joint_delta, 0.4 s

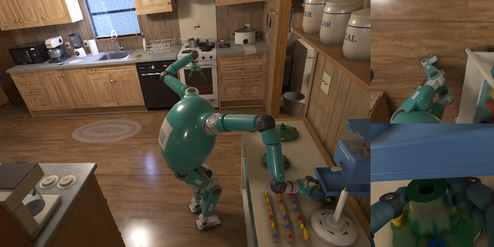R joints 150 86 133 90 120 79 131, 402 -745 58, 94 -25 -24, -28 -95 -12, 38, tips 0 -31 145, 12 20 146, -12 29 146. L joints 118 142 -66 113 -63 113 -22, 238 524 210, 0 -1 -100, 89 -46 0, 126, tips 0 75 145, 12 -74 147, -12 -74 147. Torso joints 375. Base. Camera -385 -1330 1000, 21 83 -53, 94 -31 -12

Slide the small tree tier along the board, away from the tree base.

R540439482632542529428485t500518495i500484495m500487497 B500500500
